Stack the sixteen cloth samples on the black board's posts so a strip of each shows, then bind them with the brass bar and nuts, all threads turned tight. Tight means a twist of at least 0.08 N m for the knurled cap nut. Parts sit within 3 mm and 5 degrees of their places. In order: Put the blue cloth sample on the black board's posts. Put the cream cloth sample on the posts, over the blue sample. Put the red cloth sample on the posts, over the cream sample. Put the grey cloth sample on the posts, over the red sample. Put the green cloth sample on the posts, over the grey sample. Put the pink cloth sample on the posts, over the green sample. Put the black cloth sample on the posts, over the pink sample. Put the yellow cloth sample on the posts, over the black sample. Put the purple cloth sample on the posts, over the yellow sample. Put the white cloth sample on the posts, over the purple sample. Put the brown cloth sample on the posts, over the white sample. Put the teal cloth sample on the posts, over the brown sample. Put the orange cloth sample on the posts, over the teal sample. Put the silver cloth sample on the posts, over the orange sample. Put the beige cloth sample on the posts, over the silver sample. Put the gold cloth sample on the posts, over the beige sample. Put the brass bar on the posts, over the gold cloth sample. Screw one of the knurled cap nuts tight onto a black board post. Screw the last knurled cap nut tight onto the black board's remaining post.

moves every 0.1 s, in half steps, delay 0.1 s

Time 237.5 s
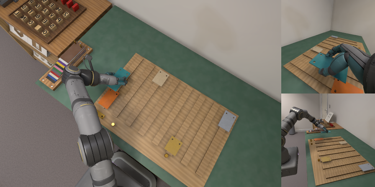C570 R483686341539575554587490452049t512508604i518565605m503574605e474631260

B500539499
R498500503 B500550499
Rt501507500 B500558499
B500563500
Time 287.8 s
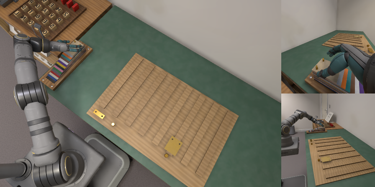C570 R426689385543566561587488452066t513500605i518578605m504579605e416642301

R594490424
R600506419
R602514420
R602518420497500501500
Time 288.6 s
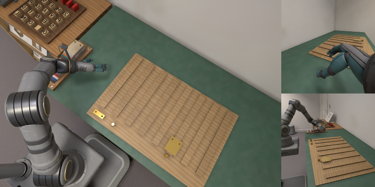C570 R459691359541567562588489453066t513500605i518578605m504579605e432616283

R599520420
R601520421
R599520420497500501500
R599520420
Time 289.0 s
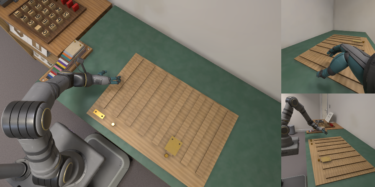C570 R478695343541567562588490453066t513500605i518578605m504579605e437609273

R600520419498500503500
R602520420
R599520420499500502500
R590522427
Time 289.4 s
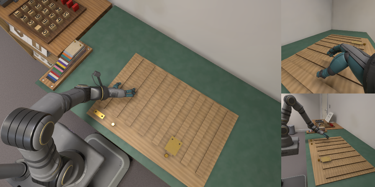C570 R496699329540568561588490454066t513500605i518578605m504579605e441607267

R577522437
R555520457
R529510476
R510504492
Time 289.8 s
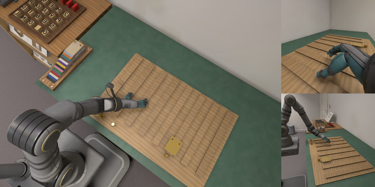C570 R506702320539569561588490454066t513500605i518578605m504579605e444607267

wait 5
R502500501
hold
hold
hold
B500499500
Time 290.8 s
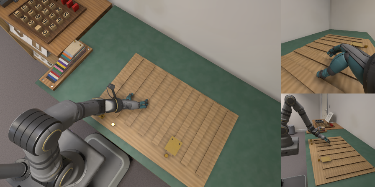C570 R507702320540569561588490454066t513500605i518578605m504579605e445608267

B498493500
B494482500
B490469500
B486458499
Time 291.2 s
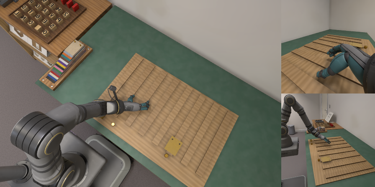C570 R511702315540569561588490454066t513500605i518578605m504579605e449608261

B483449499
B481442500
B480438500
B479437499
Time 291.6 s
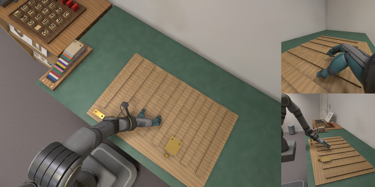C570 R523702298540569561588490454066t513500605i518578605m504579605e459608247

B479438499
B481441500
B483447500
B486456499
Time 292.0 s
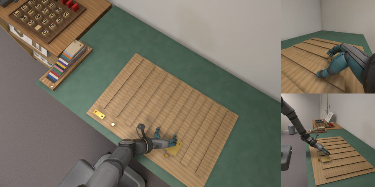C570 R539702276540569561588490454066t513500605i518578605m504579605e475608226

B489467499
B493480500
hold
hold
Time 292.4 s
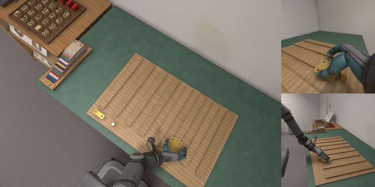C570 R547702265540568561588490453066t513500605i518578605m504579605e484608213

hold
hold
hold
hold
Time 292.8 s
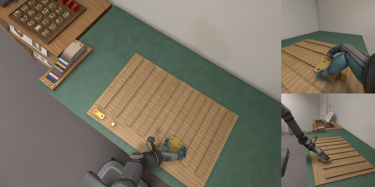C570 R547702266540569561588490453066t513500605i518578605m504579605e484608213

hold
R500508500
R498518499
R498524499
R498524499
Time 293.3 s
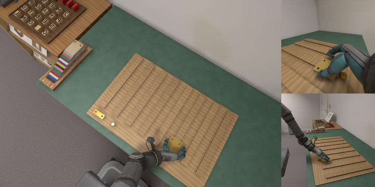C570 R546704266540569561588490453066t513500605i518578605m504579605e485608214

R500520500
R500514500
R502508501
hold
